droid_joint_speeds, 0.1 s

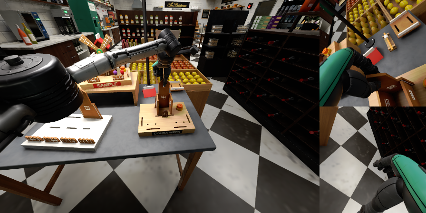R joints 85 135 -45 132 96 -80 43, 278 -487 293, 1 0 -100, 78 -62 1, 96, tips 15 -12 123, 21 106 124, 4 106 125, -13 107 122, -28 104 102. L joints 109 -1 -88 54 62 -79 64, 661 -71 201, 3 0 -100, -99 -11 -3, 4, tips 15 -35 125, 24 -53 126, 7 -55 126, -10 -43 56, -22 -42 51. Torso joints 211. Base. Head -4 30. Camera 163 -7 450, 77 -7 -63, -8 -100 1

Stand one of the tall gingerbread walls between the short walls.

[0.00, 0.00, 0.00, 0.00, 0.00, 0.00, 0.00, 0.00, 0.000, 0.000, 0.000, 0.000, 0.000, 0.000, 0.000, 0.000, 0.000, 0.000, 0.000, 0.000, 0.000, 0.000, 0.000, 0.00, 0.01, 0.00, 0.01, 0.00, 0.00, 0.00, 0.93, 0.000, 0.000, 0.000, 0.000, 0.000, 0.000, 0.000, 0.000, 0.000, 0.000, 0.000, 0.000, 0.000, 0.000, 0.000, 0.000, 0.000, 0.000, 0.00, 0.00, 0.00]
